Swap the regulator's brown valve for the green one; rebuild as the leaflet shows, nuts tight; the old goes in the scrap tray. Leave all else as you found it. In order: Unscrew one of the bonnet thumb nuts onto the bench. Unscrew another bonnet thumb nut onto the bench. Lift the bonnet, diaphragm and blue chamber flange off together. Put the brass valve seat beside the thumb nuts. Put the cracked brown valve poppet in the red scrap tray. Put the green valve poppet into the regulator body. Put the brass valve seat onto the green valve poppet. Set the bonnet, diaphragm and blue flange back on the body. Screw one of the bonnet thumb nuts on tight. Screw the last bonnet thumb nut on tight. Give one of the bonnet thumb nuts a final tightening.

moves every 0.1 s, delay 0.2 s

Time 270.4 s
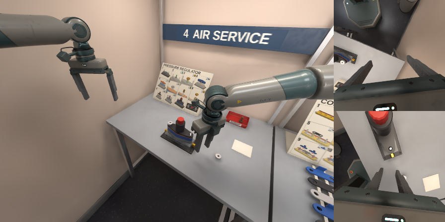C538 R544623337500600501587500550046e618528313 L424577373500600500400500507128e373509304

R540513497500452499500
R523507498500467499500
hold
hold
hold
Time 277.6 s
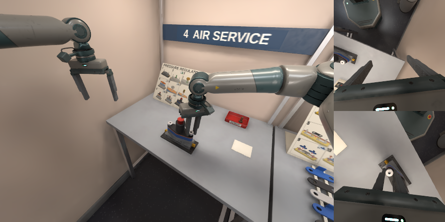C538 R530617355500600501400500492027e607535321 L424577373500600500400500507128e373509305

R501501498500574501500e497491499
R501501499500574501500
R501501499500574501500
R501501499500574501500e495489499
R501501499500574501500
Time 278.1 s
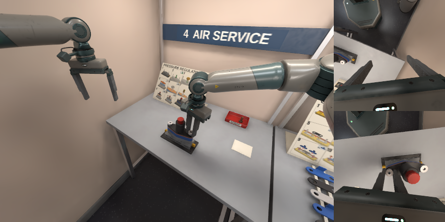C538 R530617355500600500446500584027e606530320 L424577373500600500400500507128e373509305

R501501499500574501500
R501501499500574501500e493488499
R501501499500574501500
R501500499500574500500
R501500499500574500500e491487499
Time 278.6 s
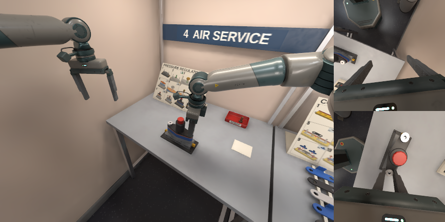C538 R530617355500600500548500588027e604525320 L424577373500600500400500507128e373509305

R501500499500574500500e490484498
R501500498500573501500
R501500498500574501500e489483497
R501500498500575501500
R501500499499576501500
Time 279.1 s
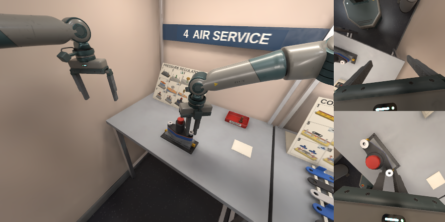C538 R530617355500600501600500500027e601518318 L424577373500600500400500507128e373509305

R501499499499577501500e484481497
R501499499499577501500
R501499499500566500500
R501499499500522500500
R501499499500475499510
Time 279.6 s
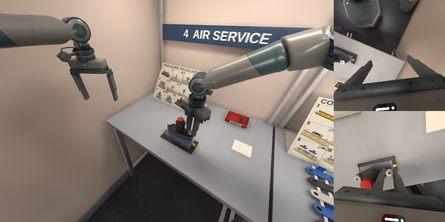C538 R530617355499600500544500410027e596509316 L424577373500600500400500507128e373509305

R501499499500442500508
R501499499501429500500e513522506
R501500499501425500500
R501499498501424500500
R501499498500424500500
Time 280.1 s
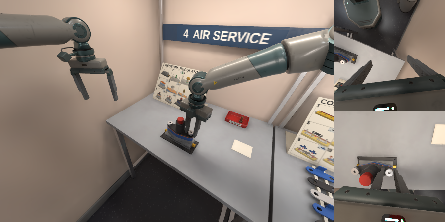C538 R530617355500600500580500440035e597511317 L424577373500600500400500507128e373509304

R501499499500425500500e509520505
R501500500500426500500
R501500499501427500500
R500499499501427500500e506517504
R500499499501427500500
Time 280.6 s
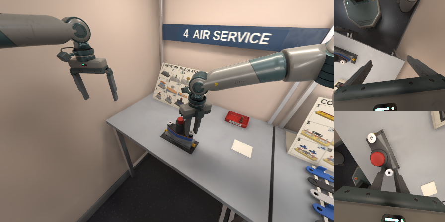C538 R530617355500600500590500544035e602519319 L424577373500600500400500507128e373509304

R501499499500427500500
R501500499500427500500e503516504
R501499499500427500500
R501500499500427500500
R501499499501427500500e503515503
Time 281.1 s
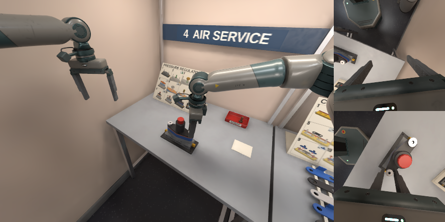C538 R530617355500600500505500600035e605526320 L424577373500600500400500507128e373509304

R501499499501427500500
R501499498500427500500e502511502
R500499499500427499500
R500500499500427499500
R501500499501427500500e501510502
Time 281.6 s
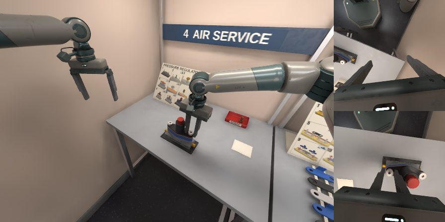C538 R530617355499600500415499552035e607531320 L424577373500600500400500507128e373509304

R501499499500427500500
R501499499500427500500
R500499499500441500500e501521504
R501499499501482500500e502520503
R501500499500526500465
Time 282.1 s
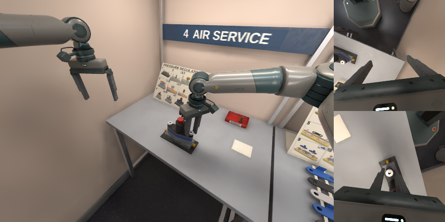C538 R530617355500600500413500451035e607535321 L424577373500600500400500507128e373509304

R501499499500555500500
R501500499500568500500
R501500499500572500500e497492500
R501500499500573500500
R501500499500573500500
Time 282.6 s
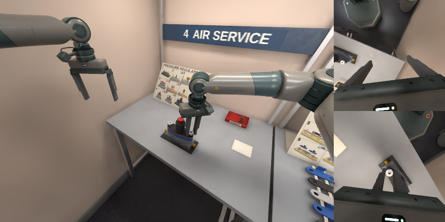C538 R530617355500600500400500495027e608540322 L424577373500600500400500507128e373509305

R501500499500573500500
R501500499500573501500e498492499
R501500499500573501500
R501500499500573501500
R501500499500574501500e497491499
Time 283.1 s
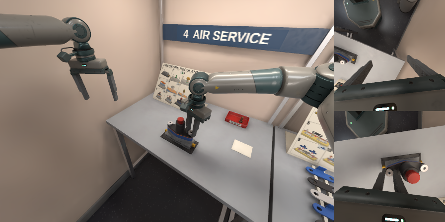C538 R530617355500600500448500585027e607536321 L424577373500600500400500507128e373509305

R501500499500574501500
R501500499500573500500
R501500499500573500500e497490499
R501500498500573500500
R501500498500573500500
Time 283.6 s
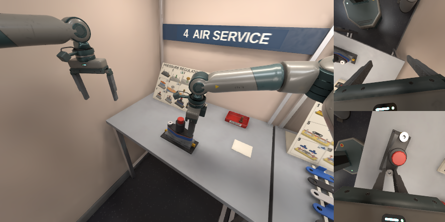C538 R530617355500600500550500587027e606531321 L424577373500600500400500507128e373509305

R501500498500573501500e494488499
R501500498500573501500
R501500498500573501500
R501500498499573501500
R501500498499573501500e494487498
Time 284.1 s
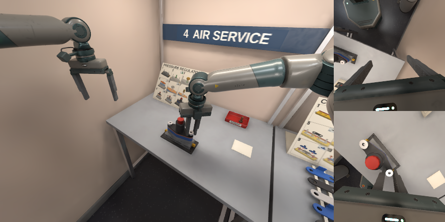C538 R530617355500600501600500498027e605526320 L424577373500600500400500507128e373509304

R501500498500573501500
R501500498500574500500
R501500498500571500500
R501500499500552500500
R501500499500529500500
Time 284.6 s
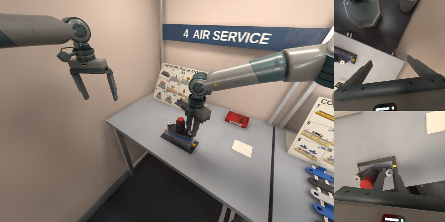C538 R530617355500600500546500411027e602520319 L424577373500600500400500507128e373509304

hold
hold
hold
hold
R501500498500476500510
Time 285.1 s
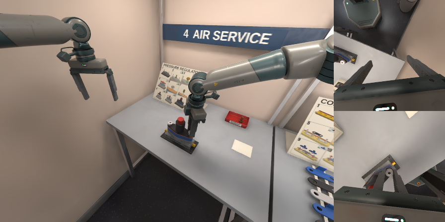C538 R530617355500600500512500401027e600517318 L424577373500600500400500507128e373509304

R501500498500452500507e505512503
R501500499500434500500
R501499500500429500500
R500498499500427500500
R500499499500427500500e506516503
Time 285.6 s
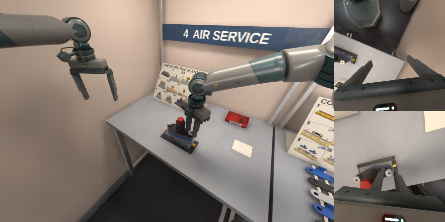C538 R530617355500600500561500421034e602520319 L424577373500600500400500507128e373509304

R501499499501427500500
R501499499501427500500
R501499499500427500500e504514503
R501500499500427500500
R501499499500427500500
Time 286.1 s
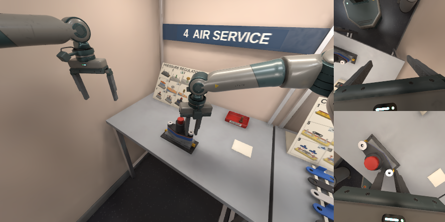C538 R530617355500600500599500515034e605526320 L424577373500600500400500507128e373509304

R500499499500427500500e504513502
R500499499500427500500
R500499499500427500500
R501500499500427500500e502512502
R501500499500427500500
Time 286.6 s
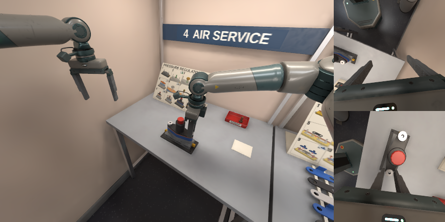C538 R530617355500600500534500594034e606531321 L424577373500600500400500507128e373509304

R501499499500427500500
R501499499500427500500e501510502
R501499499501427500500
R501499499501427500500
R501500498500427500500
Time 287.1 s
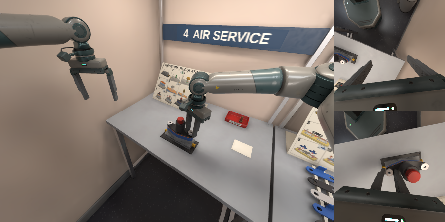C538 R530617355500600500434500575034e607536321 L424577373500600500400500507128e373509304

R500500498500427500500e500510502
R500499499500427500500
R500499499501427500500
R501499499501430499500e498506502
R501499499501465500500
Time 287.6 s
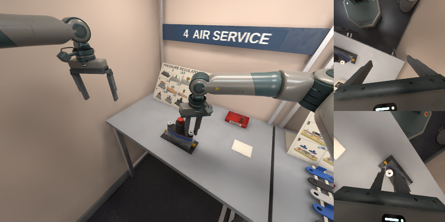C538 R530617355499600500402499479034e608540321 L424577373500600500400500507128e373509304

R501499499500511500466
R501499499500548500500
R501499499500566500500e498494500
R501499499500571500500
R501499499499573500500e497491500
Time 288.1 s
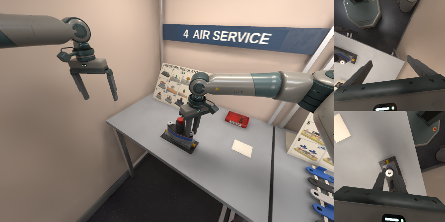C538 R530617355500600500405500469026e609541322 L424577373500600500400500507128e373509304

R501499499499573501500
R501499499500573501500
R501499499500573500500e496492500
R501499499500573500500
R501499499500574501500
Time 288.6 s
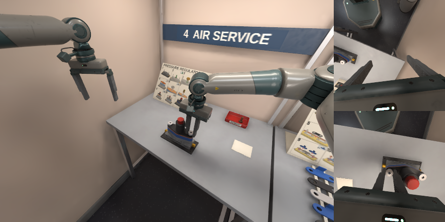C538 R530617355500600500426500568026e608537321 L424577373500600500400500507128e373509305

R501499499500574501500e497491499
R501499499500573500500
R501499499500573500500
R501499499500573500500
R501500498500573500500e496489499
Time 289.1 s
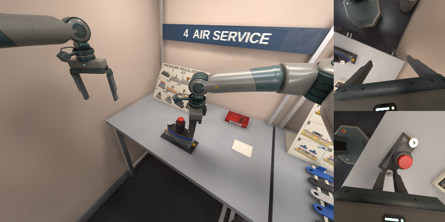C538 R530617355500600500524500597026e607533321 L424577373500600500400500507128e373509304

R501500498500573501500
R501500498500573501500
R501500498500573501500e495489499
R501500498499573501500
R501500498499573501500
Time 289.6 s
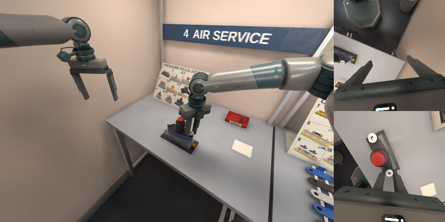C538 R530617355500600501597500526026e606528320 L424577373500600500400500507128e373509304

R501500498499573501500e492487499
R501500498500574501500
R501500498500574500500
R501500498500573500500
R501500498500543500500
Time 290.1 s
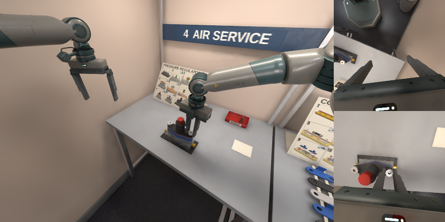C538 R530617355500600500569500427026e603522319 L424577373500600500400500507128e373509304

R500499498500497500500
R500499498500458500510
R501499498500436500508e505516504
R501499499500428500500
R500499499500427500500
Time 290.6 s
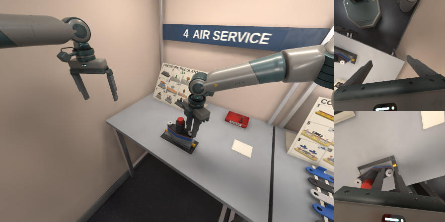C538 R530617355500600500554500416036e602520319 L424577373500600500400500507128e373509304

R501500499500427500500e505516503
R501500500501427500500
R501499500501427500500
R501499499500427500500
R501499499500427500500e503513503
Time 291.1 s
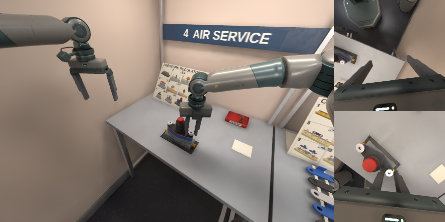C538 R530617355500600500600500506034e605526320 L424577373500600500400500507128e373509304

R500499499500427500500
R500499499500427500500
R501499499500427500500
R501500499500427500500e502512502
R501499499501427500500
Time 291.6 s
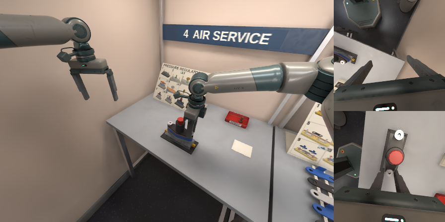C538 R530617355500600500542500591034e606532321 L424577373500600500400500507128e373509304

R501499499501427500500
R501499498500427500500e501511502
R501499499500427500500
R500500499500427500500
R500500499500427500500e500509502
